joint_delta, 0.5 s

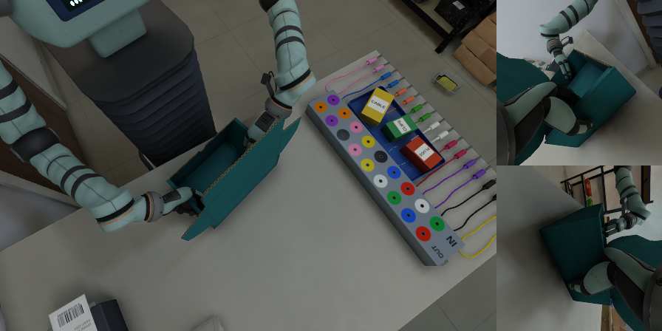R joints 14 16 -10 97 80 -81 -66, 458 -127 23, 50 13 -85, -7 99 10, 4, tips 12 30 104, 17 46 104, 3 48 104. L joints 30 33 -33 95 95 -78 -28, 429 93 46, 7 -11 -99, -10 99 -12, 26, tips 13 -21 104, 18 -59 105, 4 -61 105. Torso joints 344. Base. Camera 638 -114 697, -26 22 -94, 66 75 0

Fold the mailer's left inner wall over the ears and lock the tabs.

R497492502484495517466496t506531484i500486493m500493497 L459479510508397569431481t500491499i499508499m500505500 B500500500
